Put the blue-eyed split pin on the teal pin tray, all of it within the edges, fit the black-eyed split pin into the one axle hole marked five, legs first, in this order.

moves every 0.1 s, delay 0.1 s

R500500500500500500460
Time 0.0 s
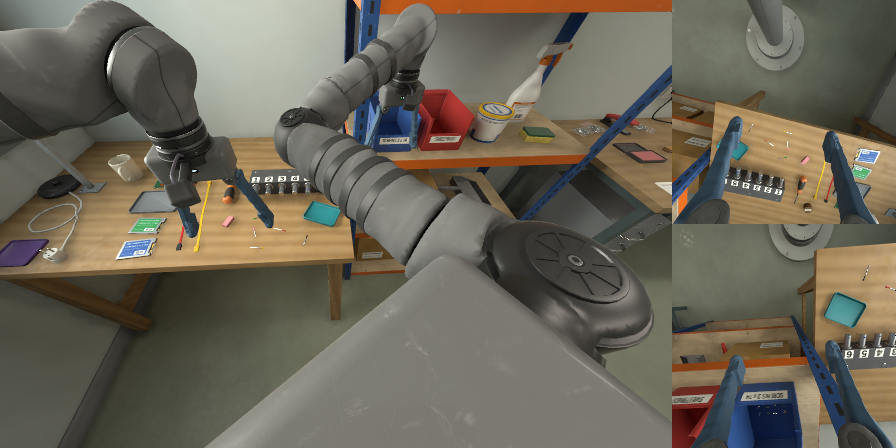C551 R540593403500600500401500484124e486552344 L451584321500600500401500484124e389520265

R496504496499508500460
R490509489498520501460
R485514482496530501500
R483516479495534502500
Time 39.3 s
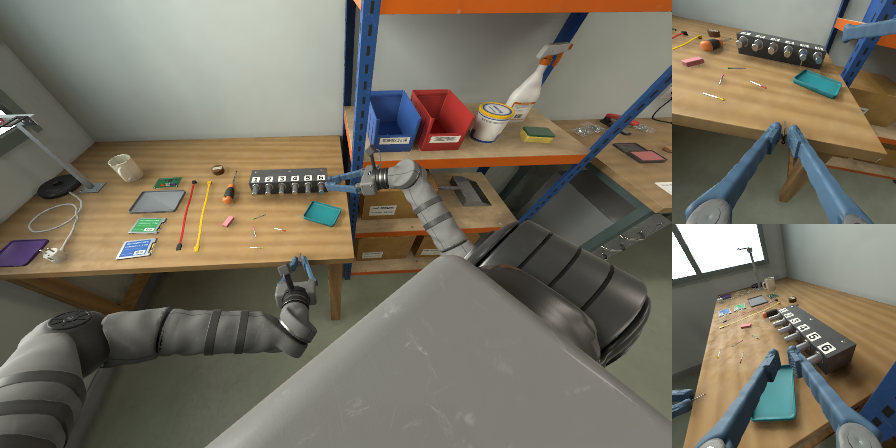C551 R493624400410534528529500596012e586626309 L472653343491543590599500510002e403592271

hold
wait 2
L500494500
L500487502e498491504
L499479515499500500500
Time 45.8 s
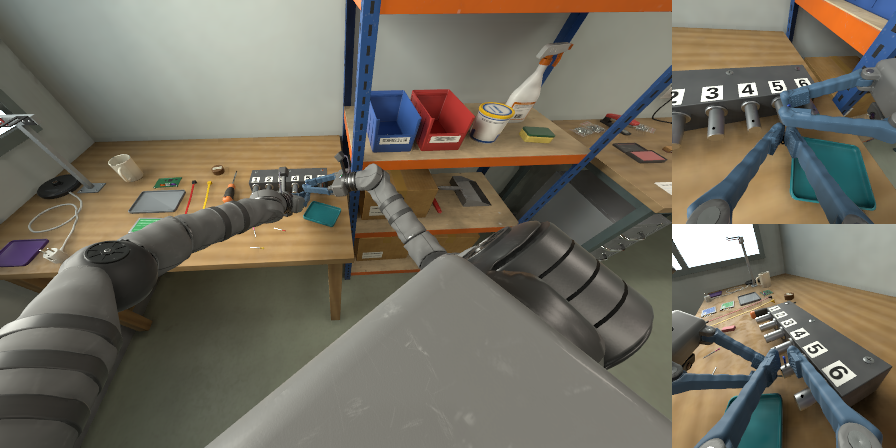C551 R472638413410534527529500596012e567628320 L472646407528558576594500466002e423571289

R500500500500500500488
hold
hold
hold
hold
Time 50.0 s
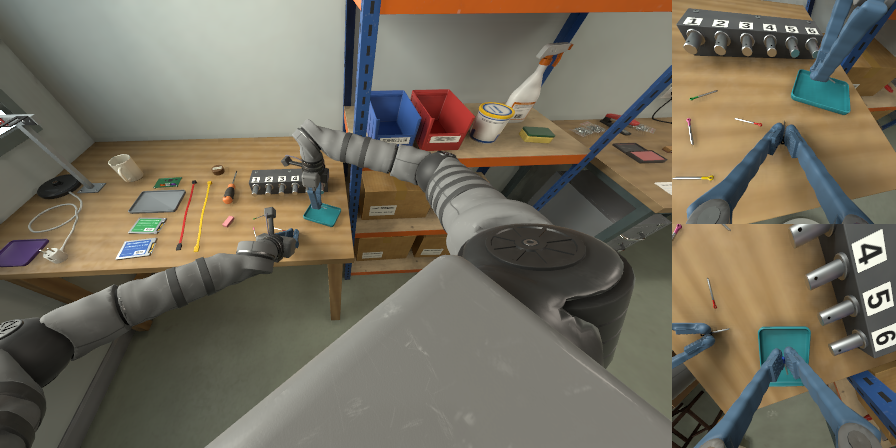C551 R483646392505600499519500598002e556580362 L465651367515567573598500480002e394583269

L500501500486500503500
R500501500500500498500 L500501500486500503500
L500501500486500503500
L500501501486500503500
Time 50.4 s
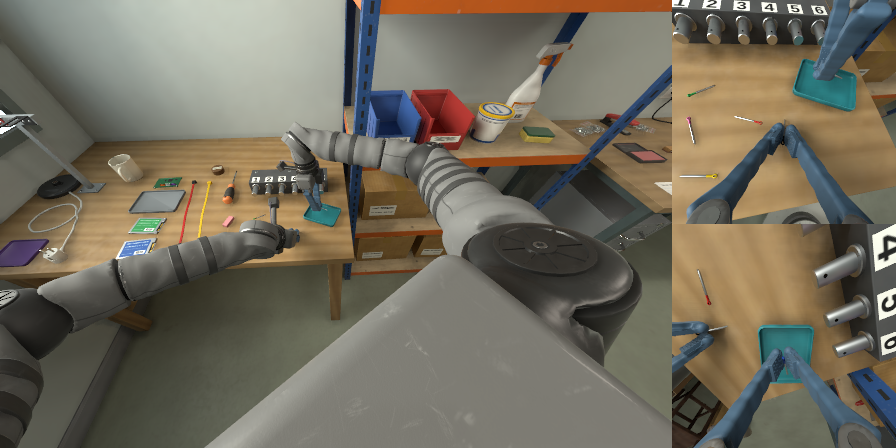C551 R483647392512599498519500598002e553578362 L465652367512579561598500480002e398574276

L500502500486500503500
L500501500487500502500
L500500500491500501500
hold
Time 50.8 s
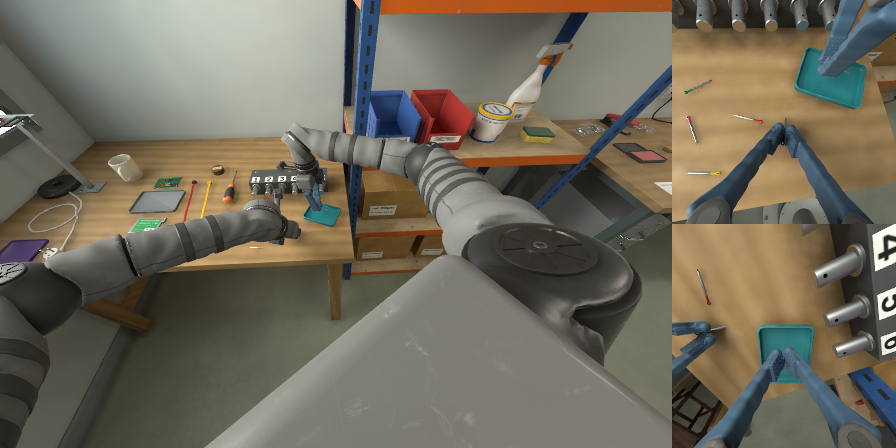C551 R483647392512599498519500598002e553578362 L465652368510588547598500480002e403568281

hold
hold
hold
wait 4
R500509500e498500500
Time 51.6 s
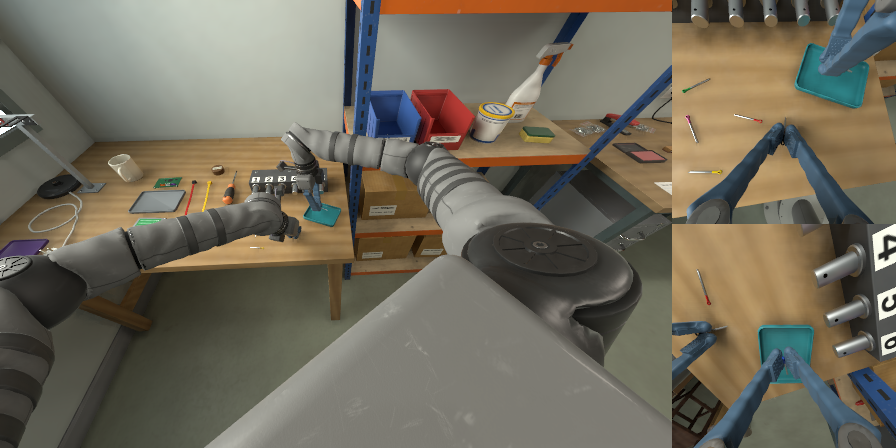C551 R483647392512599498519500598002e553578362 L465652368510589545598499480002e404568281

R500516501e498500500
R500518501
R500513501
R500508500
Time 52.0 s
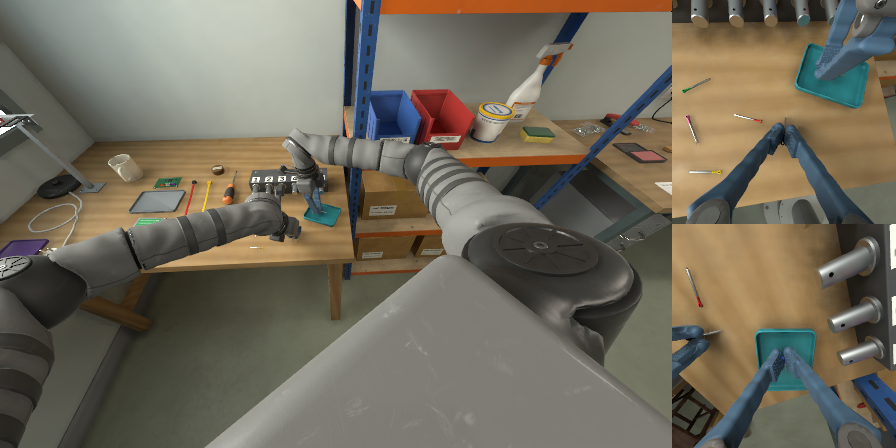C551 R483652392512599498519500598002e552579362 L465652368510589545598499480002e404568281

R500503500500500500510
R500501500500500500506
hold
hold
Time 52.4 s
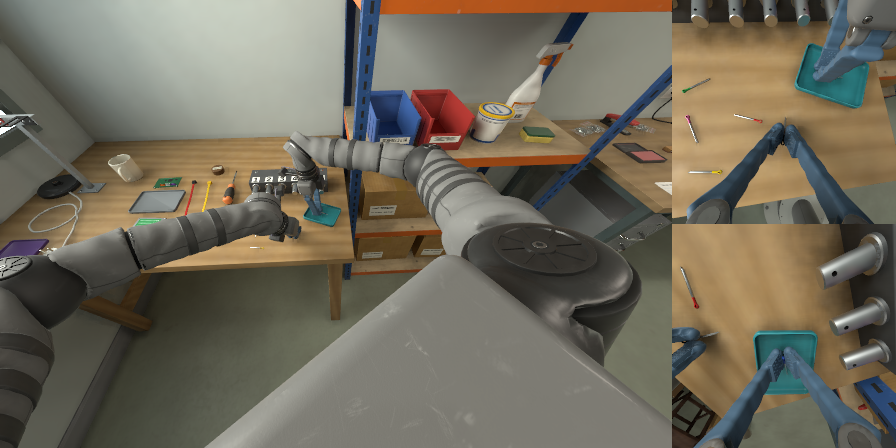C551 R483653392512599498519500598002e552579362 L465652368510589545598499480002e404568281

hold
hold
R500498500 L500499500500499500500
R500490500 L501495502499495497500
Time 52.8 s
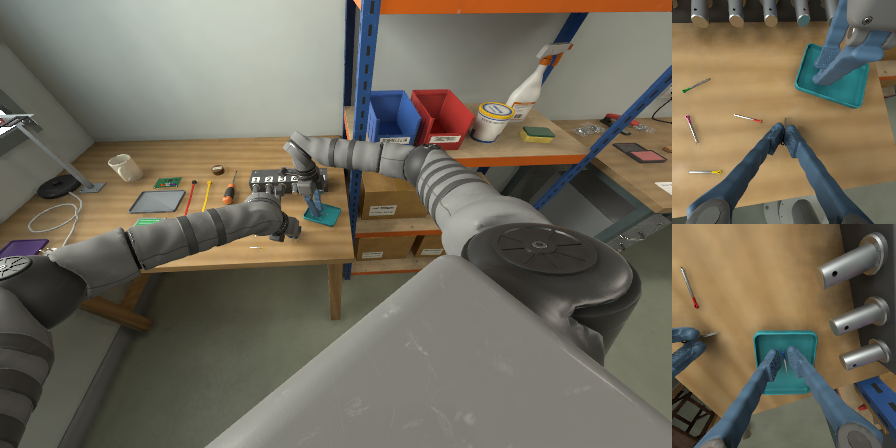C551 R483653392512599498519500598012e552579362 L465652368509589545598499481002e404568281

R500482501500500501500 L502489505498489494500
R501480502501499506500 L502485509497483490500
R502483504502499512500 L503483511496479487500
R503488506503499520500 L503482513496475484500
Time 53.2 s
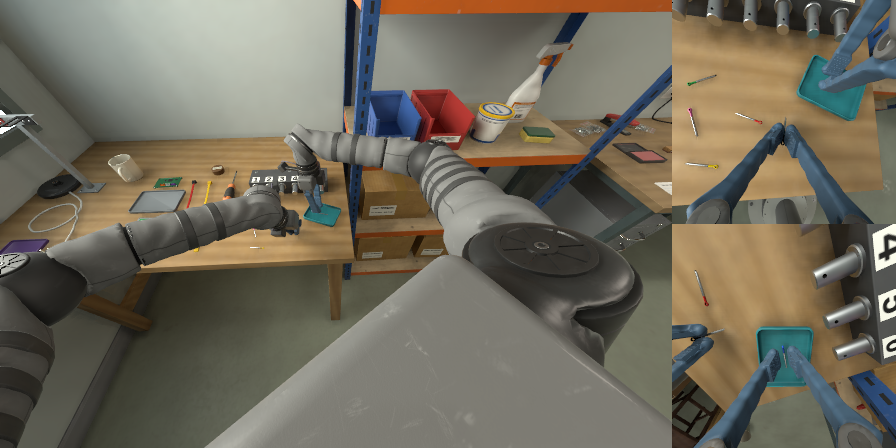C551 R484647393505600499518500598012e557577362 L466647370511589544599488499002e405567282

R503491507503499526500 L503482515495471482500
R504493508504499529500 L504481517495469480500
R504494509505499531500 L505481518495467479500
R504494509505499531500 L505481519495466478500
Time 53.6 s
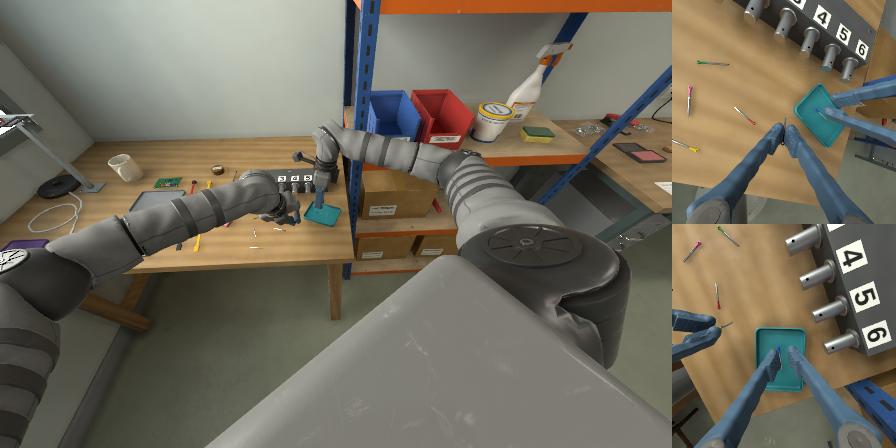C551 R485644395473596504517501599012e577582356 L467641376516589543587467536002e406566283

R504494509505499532500 L505482520495465478500
R504494509505498532500 L505486520494465477500
R504493509505498532500 L505489519494465477500
R505493510505499532500 L505492519494464478500e510500505
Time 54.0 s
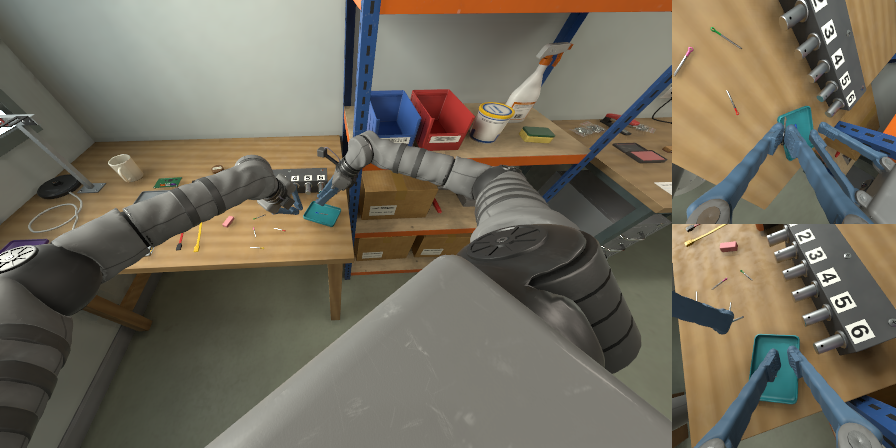C551 R486642398439579507514501599012e594584346 L469635383521587545551451570002e409567284

R505493510505499531500 L504494519494464478500e511499506
R506493510505500529500 L504496519494464478500
R506494509504500527500 L504497519494464478500
R505496507503500521500 L504497520495465478500
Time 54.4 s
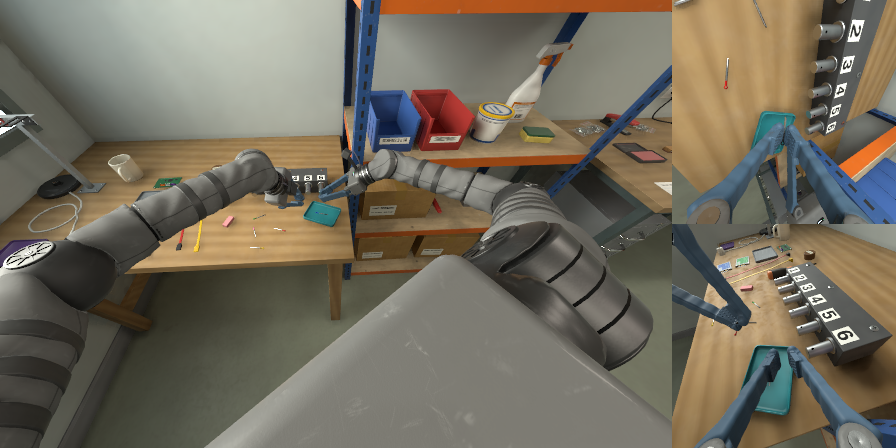C551 R488639401415552510512501599012e601590337 L470633390524584549501450586002e414567286

R504497505502500514500 L504497520495465478500
R502498503502500508500 L504497520496465478500
L504498520496466479500
L505497520497467479500e515500505
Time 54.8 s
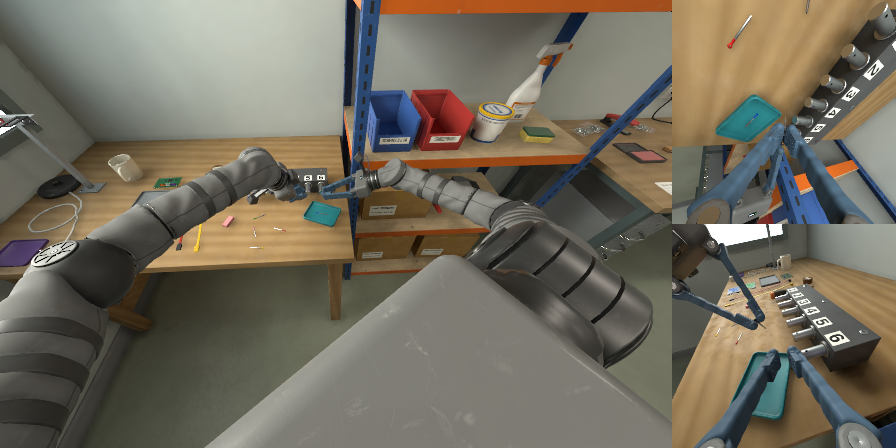C551 R489638403409541511512500599012e601596333 L472632397524581554452461579002e419569288

L503497520498468479500
L503497520499469480500
L502497519500471480500
L503497518500473481500
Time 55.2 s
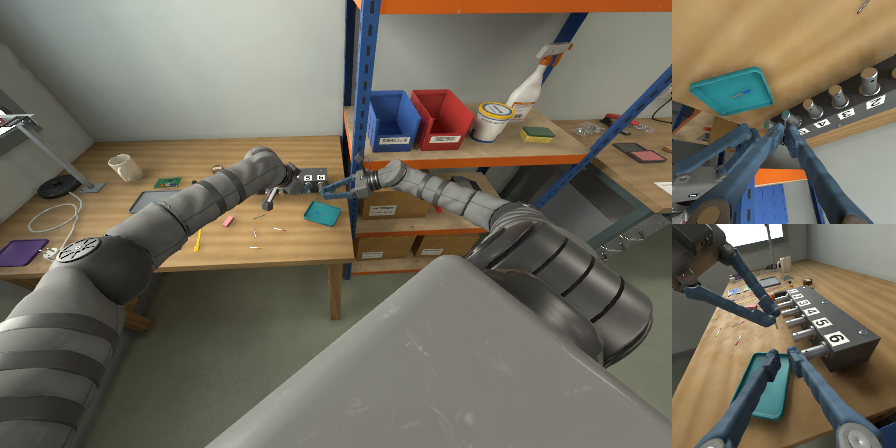C551 R489638403409540511512500599012e601596333 L473632403522577560421477558002e422569289

L502498516501476483500
L502499514501478485500
L503500512502482488500
L501503510502488492500
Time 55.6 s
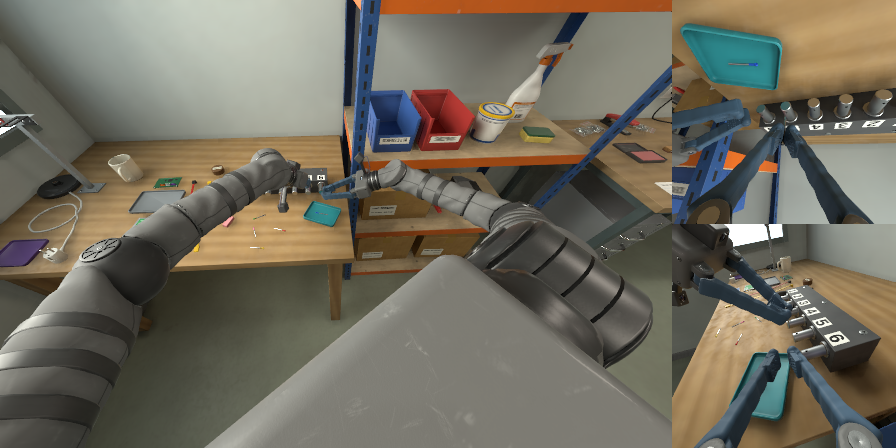C551 R489638403409541511512500599012e601596333 L474631409518572567404497529002e428571290

L500508507
L500508505500498499500
L500507502
L500503501
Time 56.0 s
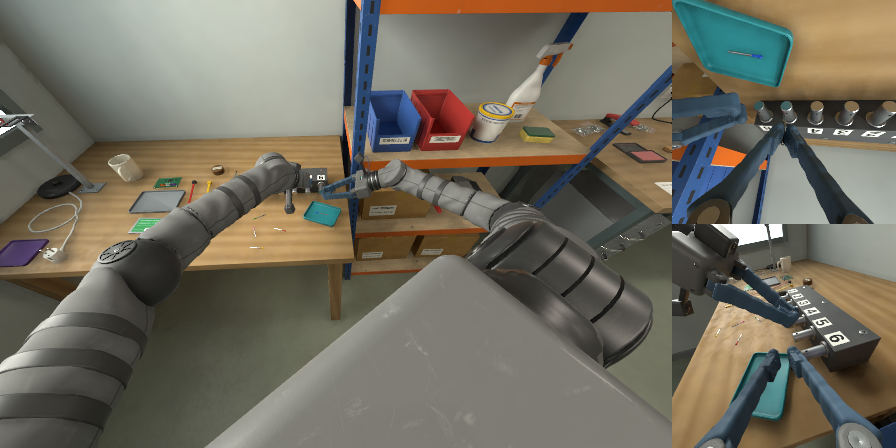C551 R489638403409541511512500599012e601596333 L474633411517571569403500524002e431573290

hold
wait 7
L500501500
L500502501
L500503501
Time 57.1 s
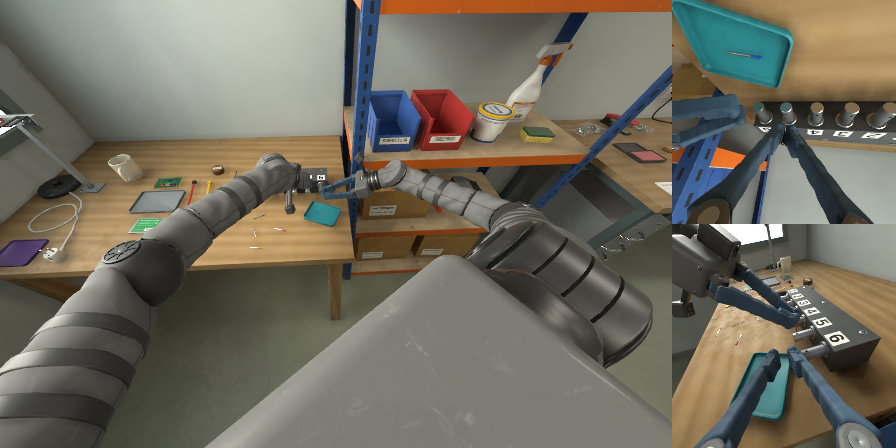C551 R489638403409541511512500599012e601596333 L474634411517571569403500524002e432573290

L500503501
L500504500
L500505500
L500505500
